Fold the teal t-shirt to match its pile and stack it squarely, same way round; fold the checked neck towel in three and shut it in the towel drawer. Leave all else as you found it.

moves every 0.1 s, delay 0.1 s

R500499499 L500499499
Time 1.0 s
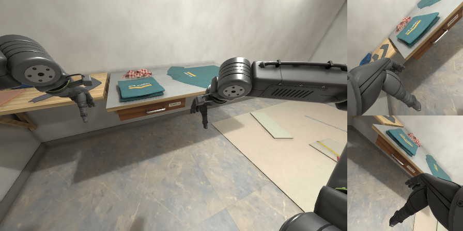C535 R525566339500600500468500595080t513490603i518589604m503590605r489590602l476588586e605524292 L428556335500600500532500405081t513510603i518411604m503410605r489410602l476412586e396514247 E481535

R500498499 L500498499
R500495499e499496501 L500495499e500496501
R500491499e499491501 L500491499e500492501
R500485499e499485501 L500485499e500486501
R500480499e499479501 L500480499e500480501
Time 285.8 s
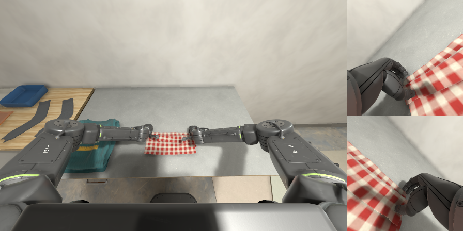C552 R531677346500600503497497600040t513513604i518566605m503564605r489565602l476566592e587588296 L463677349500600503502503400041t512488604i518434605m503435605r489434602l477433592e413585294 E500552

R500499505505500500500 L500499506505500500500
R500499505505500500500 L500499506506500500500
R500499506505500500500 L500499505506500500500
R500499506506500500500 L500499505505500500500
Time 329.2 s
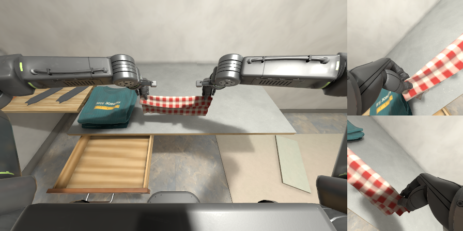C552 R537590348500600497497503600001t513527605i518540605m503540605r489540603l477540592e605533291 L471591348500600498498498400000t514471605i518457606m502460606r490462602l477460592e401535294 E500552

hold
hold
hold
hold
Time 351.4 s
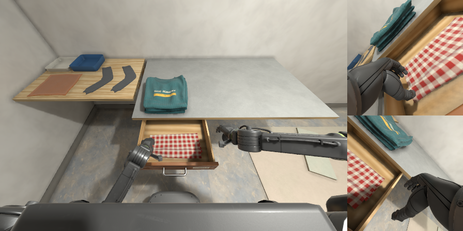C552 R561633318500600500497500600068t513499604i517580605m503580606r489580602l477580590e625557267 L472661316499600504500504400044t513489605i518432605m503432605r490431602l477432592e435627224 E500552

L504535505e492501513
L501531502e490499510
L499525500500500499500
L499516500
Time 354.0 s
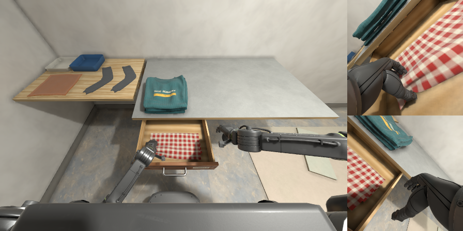C552 R561633318500600500497500600068t513499604i517580605m503580606r489580602l477580590e625557267 L473675319500600502500502400057t512494606i518428606m503421605r490426602l477425591e434627230 E500552

L500500501t500503499
hold
Lr499501500l500501500
Lm500501500r499502500
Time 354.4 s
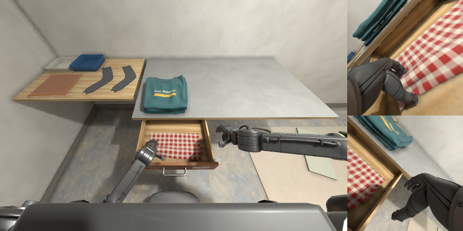C552 R561633318500600500497500600068t513499604i517580605m503580606r489580602l477580590e625557267 L473675319500600502500502400062t512499605i518427605m503422605r490428602l477427591e434627230 E500552

L499500499
Lr500501500
hold
hold
hold
L499501499
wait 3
L499494499
L498486499
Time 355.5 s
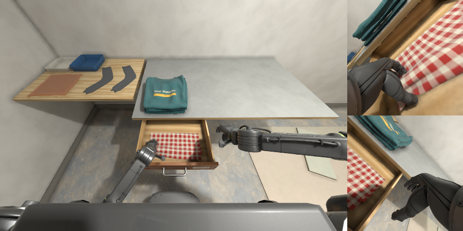C552 R561633318500600500497500600068t513499604i517580605m503580606r489580602l477580590e625558267 L473675319500600502500502400062t512499605i518427605m503422605r489429602l477428591e434627230 E500552

L498474499
L498464498t501502500i500494500m500498500r500490500l499494499
L496456496501500500500t501507500i500491501m500493500r500487500l500490497
L494453493503500500500r500489500
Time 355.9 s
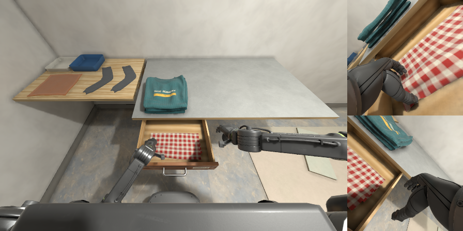C552 R561633318500600500497500600068t513499604i517580605m503580606r489580602l477580590e625557267 L473670319500600502500502400062t512499605i518426605m503422605r489429602l477427591e434627230 E500552

L492457490504500500500i500495500r500494500
L490462487505500500500
L490470481505500500500l500499500
L490477474506500500500
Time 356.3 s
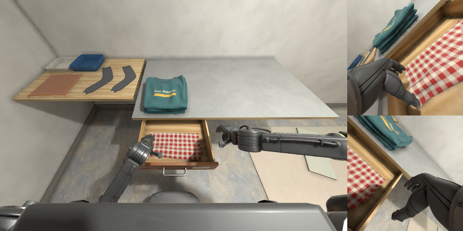C552 R561633318500600500497500600068t513499604i517580605m503580606r489580602l477580590e625557267 L471655317500600506500506400078t513506605i518416606m503416605r489415603l477418588e431626228 E500552

L491483465507500500500l500499500
L491487458507500500500l500499499e481483454
L492491458506500500500
L493495464505500500500
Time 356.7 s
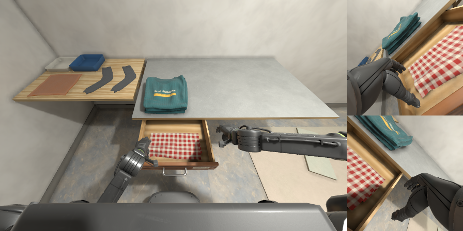C552 R561633318500600500497500600068t513499604i517580605m503580606r489580602l477580590e625557267 L468649308500599513500513401078t513506605i518416606m503416605r489415603l477417588e427623217 E500552

L495498476l499498499
R500500500 L497499487502500500500
hold
hold
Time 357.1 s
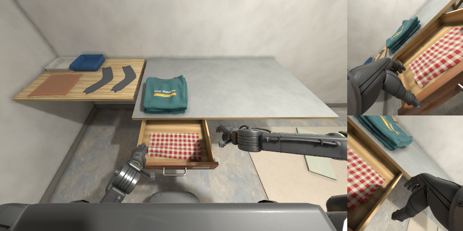C552 R561633318500600500497500600068t513499604i517580605m503580606r489580602l477580590e625557267 L466647299500599517500517401078t513506605i518416606m503416605r489415603l477418589e423618207 E500552

hold
hold
L500500493501500500500t500496500i500504500m500505500r500503499l500505502
L500501486503500500500
L501501476506500500500t500496499i500503499m500505500r500504500l500505502
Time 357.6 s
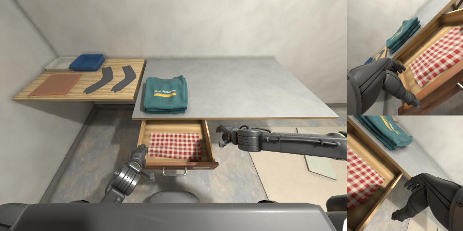C552 R561634318500600500497500600068t513499604i517580605m503580606r489580602l477580590e625558267 L466647298500598518500518402075t513505605i518417606m503417605r489416602l477419589e423618206 E500552

L501502469509500500500t500497499i500503499m500505500r500506500l500505501
L502503465510500500500t500496500i500504500m500505500l500505500
L502504465510500500500t499494500i500506500m500505500r500505500l499503500
L503506469510500500500t500494500i500506500m500505500r500505500l499499499e509470459
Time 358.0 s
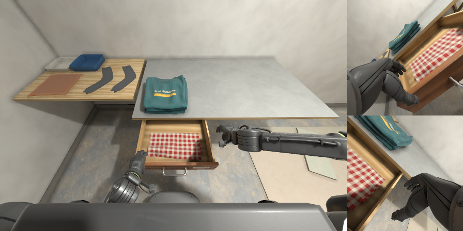C552 R561634318500600500497500600068t513499604i517580605m503580606r489580602l477580590e625558267 L467648290500597525500525403064t513499604i518422605m503424605r489423602l478430593e423611195 E500552

L503507473511500500500t500495500i500505500m500505500r500505500l499498498e514472463
L504508479511500500500t500494500i500506500m500505500r500505500
L505508483511500500500t500494500i500505500m500505500r500505500
L505511488511500500500t500495500i500505500m500505500r500505500l500502499e527486479
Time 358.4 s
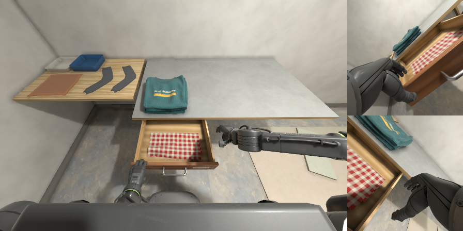C552 R561634318500600500497500600068t513499604i517580605m503580606r489580602l477580590e625558267 L468649282499593536500536407050t513493604i518430605m503430605r489429602l477431592e427602183 E500552

L506516491511500500500t500495500i500505500m500505500r500505500l500505500e526492486
L508522494511501500500t500496500i500505500m500505500r500505500l500506500e516500496
L509527495511501500500t500496500i500505500m500505500r500505500l500506500
L509530497511501500500t500496500i500505500m500505500r500505500l500506500
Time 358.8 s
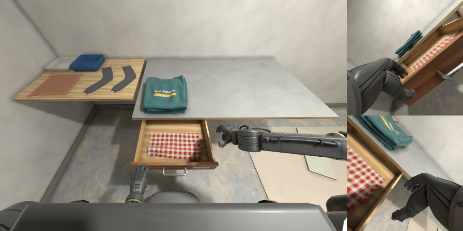C552 R561634318500600500497500600068t513499604i517580605m503580606r489580602l477580590e625558267 L469654279499588547500547412038t513486604i518436605m504436605r489435602l477435592e435599177 E500552

L508530497512501499500t500496500i500505500m500505500r500505500l500505500
L506528498511501499500t500496500i500505500m500505500r500505500l500505500
L504524500511501499500t500496500i500505500m500505500r500505500l500505500
L503520507509500500500t500496500i500505500m500505500r500505500l500505500
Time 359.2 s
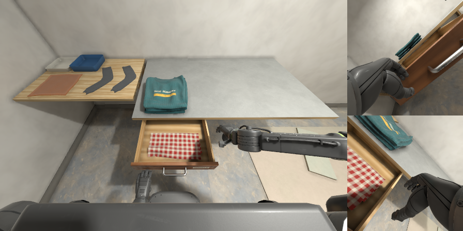C552 R561634318500600500497500600068t513499604i517580605m503580606r489580602l477580590e625558267 L472663279500582558500558418027t513482604i518442605m504443605r489441602l477442592e431604183 E500552

L503516514508500500500t500496500i500505500m500505500r500505500l500505500
L502512517506500500500t500496500i500505500m500505500r500505500l500505500
L501509517505500500500t500496500i500505500m500505500r500505500l500505500
Lt500496500i500505500m500505500r500505500l500505500
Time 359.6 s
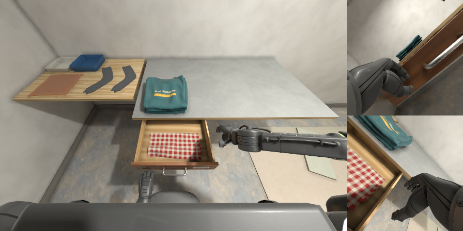C552 R561634318500600500497500600068t513499604i517580605m503580606r489580602l477580590e625558267 L474669282500576565500565424016t513477604i518449605m504449605r489448602l477448592e429610190 E500552

L500502506t500495500i500505500m500505500r500505500l500505500
Lt499495500i500505500m500505500r500505500l500505500
Lt499495500i500505500m500505500r500505500
Lt500495500r500504500
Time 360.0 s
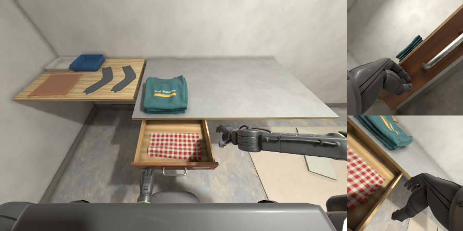C552 R561634318500600500497500600068t513499604i517580605m503580606r489580602l477580590e625558267 L474670285500574567499567426005t513472604i518455606m504455605r489454602l476455592e430612193 E500552

Lt500495500
L499500501t500495500
L499500505501500499500t500497499i500503499m500501499
L499500510502500499500t502487495i499508497m500504498
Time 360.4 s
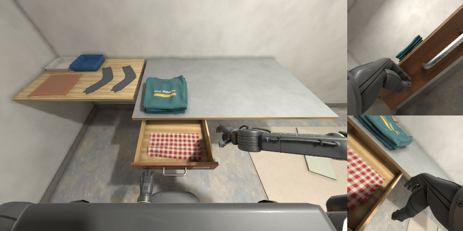C552 R561634318500600500497500600068t513499604i517580605m503580606r489580602l477580590e625558267 L474670285500574567499567426000t512467605i518457606m504458605r489458602l476456592e430612193 E500552

L500500518503500500500t502484493i499510496m500504498e504509510
L500500525504500500500t501494498i500504499m500501500e506512514
L500500529505500500500t501498499i500503499e507514518
L499501534506500500500
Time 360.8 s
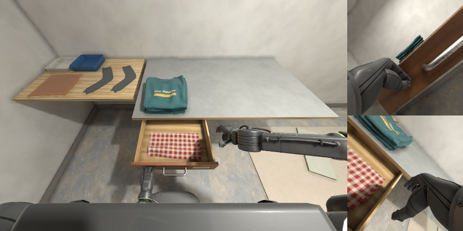C552 R561633318500600500497500600068t513499604i517580605m503580606r489580602l477580590e625558267 L474670289500572569500569428000t512465604i518459605m504463603r489458602l476456592e430614196 E500552

L499501537505500500500i500501500
L500501538505500500500m500496502
L500501538504500500500
L500501537505501500500t500495498i500499500
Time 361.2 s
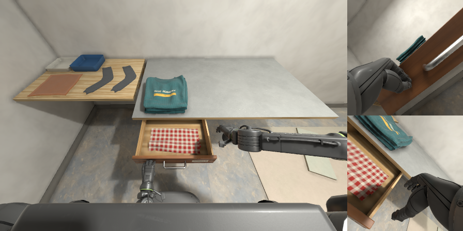C552 R561633319500600500497500600068t513499604i517580605m503580606r489580602l477580590e625558268 L474670300500568573500573432000t512468604i518461605m504464603r489459602l476456592e432619203 E500552

L500500537504501500500
L500500537505501500500
L500500537505500500500
L500500537505500500500e508510528
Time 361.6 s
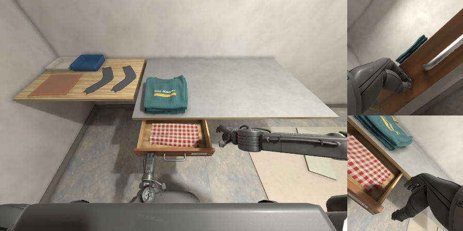C552 R561633319500600500497500600068t513499604i517580605m503580606r489580602l477580590e625558268 L474670310500565576500576435000t512469604i518462604m504464603r489459602l476456592e433622211 E500552

L500500536505500500500i501497501
L500500536505500500500t500495498
L500500537506500500500
L500500537507500500500i501496501
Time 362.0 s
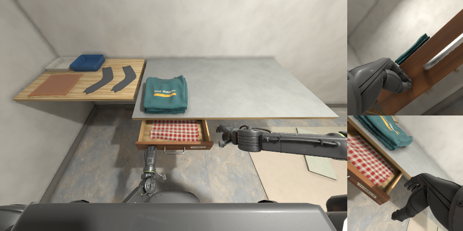C552 R561633319500600500497500600068t513499604i517580605m503580606r489580602l477580590e625558268 L474670320500560580500580440000t512469604i518463604m504464603r489459602l476456592e435625219 E500552

L500500537507501500500
L500500537507501500500
L500500537506501500500t500495499
L500500537505500500500i501494502
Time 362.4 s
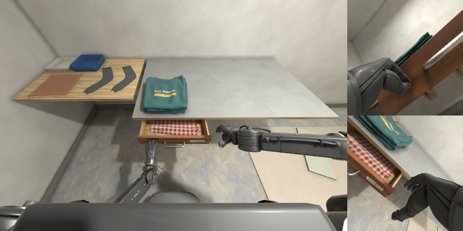C552 R561633318500600500497500600068t513499604i517580605m503580606r489580602l477580590e625558267 L474670330500554584500584446000t512470604i518463603m504464603r490459602l476456592e436627229 E500552

L501500537
L501500537502500500500t500495498
L501500537
L500499537t500496498
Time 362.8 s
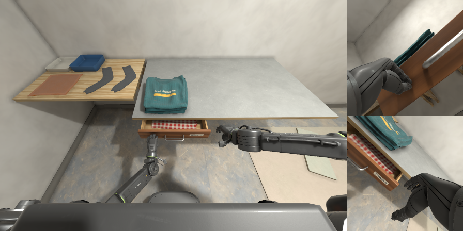C552 R561633318500600500497500600068t513499604i517580605m503580606r489580602l477580590e625558267 L474670341500550586500586450000t511470604i518463603m504463604r489459602l476456592e438628240 E500552

L500499536e512498531
L501499536e513497531
L501499536i502493502
L501499536i502493502
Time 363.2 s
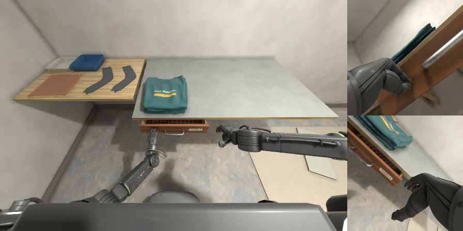C552 R561633318500600500497500600068t513499604i517580605m503580606r489580602l477580590e625558267 L474670351500550587500587450000t511470604i518464603m504463603r489459602l476456592e441627249 E500552

L501499532t500496499i502493502
L501499526i502493502
L501499517i502493502
L501499510i502493502
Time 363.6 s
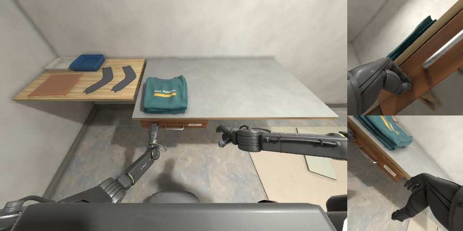C552 R561633318500600500497500600068t513499604i517580605m503580606r489580602l477580590e625558267 L474670361500550587500587450000t511470604i518464603m504463603r489459602l476456592e444626258 E500552

hold
Li502492502
Li502492502
Lt499497499i502492502
L501499503i502492502
L501499506i502492502
L501499510i502492502
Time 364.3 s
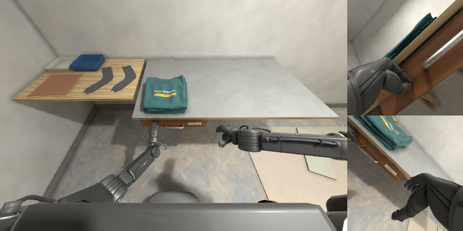C552 R561633318500600500497500600068t513499604i517580605m503580606r489580602l477580590e625558267 L474670362500550587500587450000t511470604i518464603m504463603r489459602l476456592e445625260 E500552

L501499513i502492502
L501499514i502492502
L501499515i502492502
L501499514i502492502
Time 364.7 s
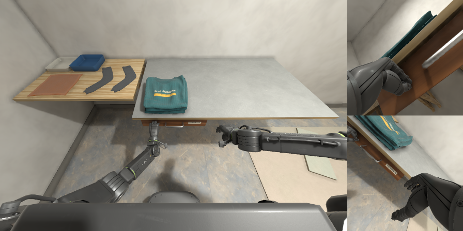C552 R561633318500600500497500600068t513499604i517580605m503580606r489580602l477580590e625558267 L474670365500550587500587450000t511470604i518464603m504463603r489459602l476456592e446624262 E500552

L501499511i502492502
Li502492502
Li502491502
Li502491502
